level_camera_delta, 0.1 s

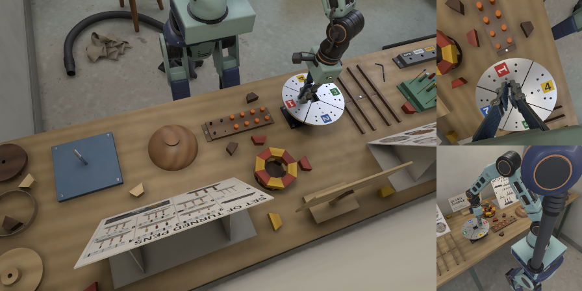R 346 718 560, 0 100 0, -19 0 98, 8. Base. Camera 1662, 7 89 45, 100 -8 0

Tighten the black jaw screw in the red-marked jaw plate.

R499501499500512501515 B500500500
